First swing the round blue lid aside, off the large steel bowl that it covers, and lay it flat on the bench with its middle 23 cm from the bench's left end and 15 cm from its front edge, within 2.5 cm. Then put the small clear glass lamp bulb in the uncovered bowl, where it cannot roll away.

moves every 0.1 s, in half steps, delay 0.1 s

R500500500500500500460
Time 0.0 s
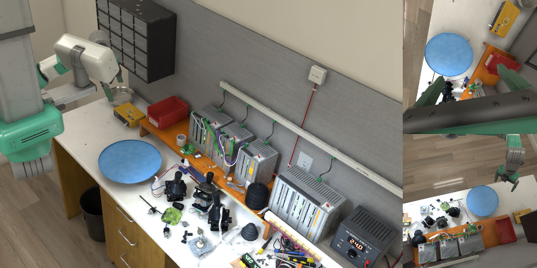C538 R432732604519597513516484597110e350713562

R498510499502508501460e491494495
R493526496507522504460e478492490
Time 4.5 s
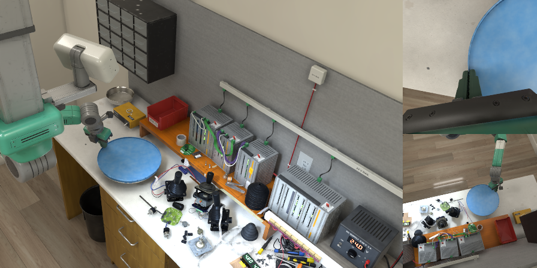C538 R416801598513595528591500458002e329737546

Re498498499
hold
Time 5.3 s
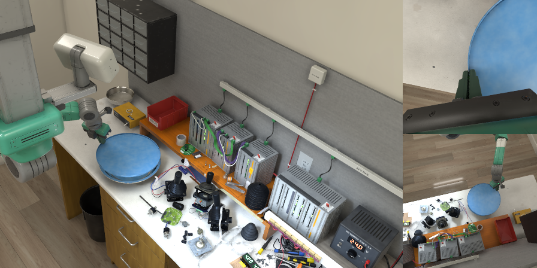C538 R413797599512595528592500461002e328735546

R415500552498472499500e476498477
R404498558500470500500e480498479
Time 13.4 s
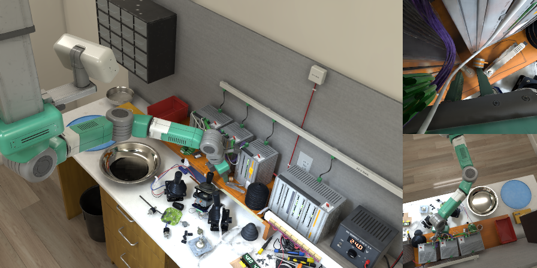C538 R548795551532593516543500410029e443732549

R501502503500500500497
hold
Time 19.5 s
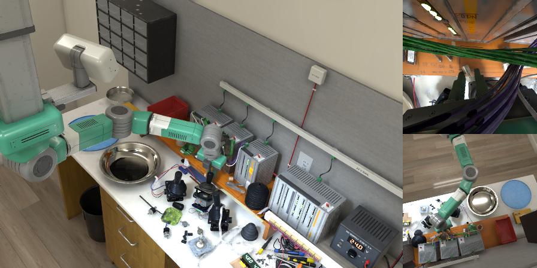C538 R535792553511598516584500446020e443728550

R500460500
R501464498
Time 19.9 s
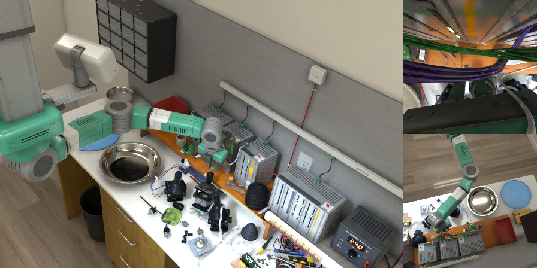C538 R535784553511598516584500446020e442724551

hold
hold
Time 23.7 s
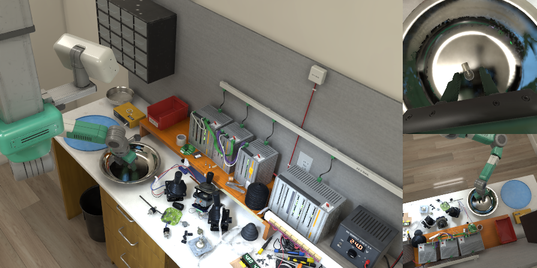C538 R446818582519595527582500442040e351744558

R500470500
R497450498e491476504
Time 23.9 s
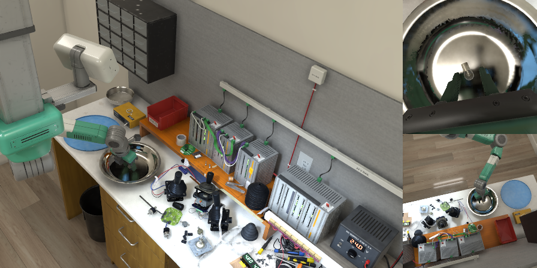C538 R446817582519595526582500442040e351744558

R494434494e485470503
R488424489e481464501
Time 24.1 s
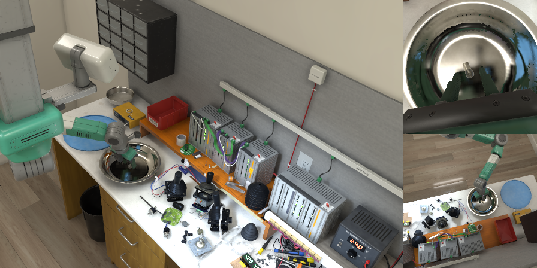C538 R446812582519595527582500442040e350741558

R482416483e473456498
R478416478e474454497
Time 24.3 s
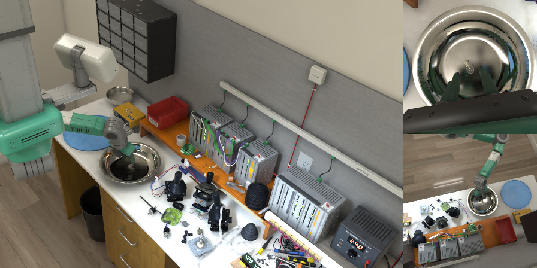C538 R445804581519594527582500443040e348737559

R476418477e473458494
R479428481
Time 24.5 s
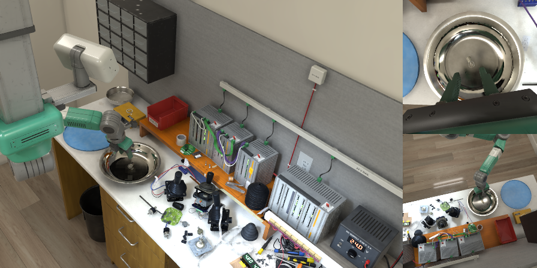C538 R443795579519594527582500443040e345732558

R483446486
R491468492
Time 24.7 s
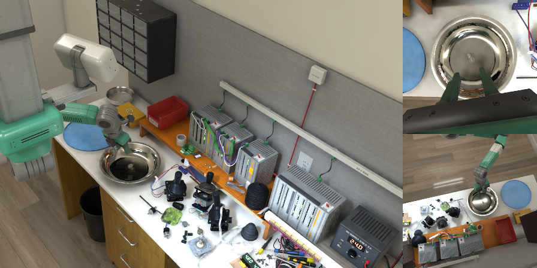C538 R440787577519594527582500442040e343728558

R498486496
hold
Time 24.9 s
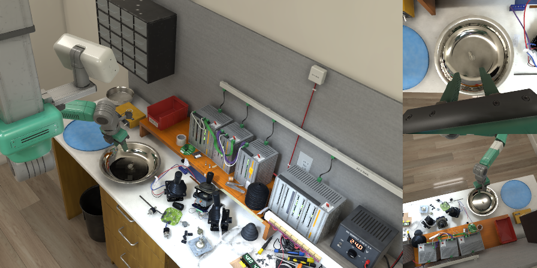C538 R439783576519595527582500442040e342726557

hold
hold
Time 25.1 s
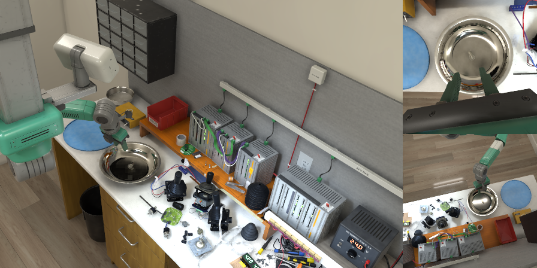C538 R439782575519595527582500442040e341726557

hold
hold
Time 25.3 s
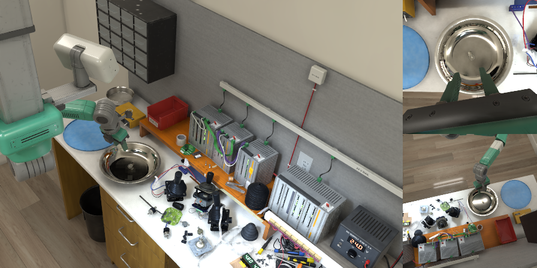C538 R439782576519595527582500442040e342726557

hold
hold
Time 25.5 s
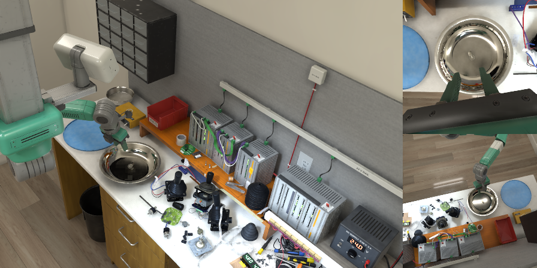C538 R439782576519595527582500442040e342726557

hold
hold
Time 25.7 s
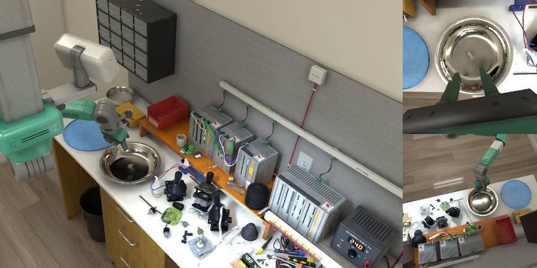C538 R439783576519595527582500442040e342726557

done
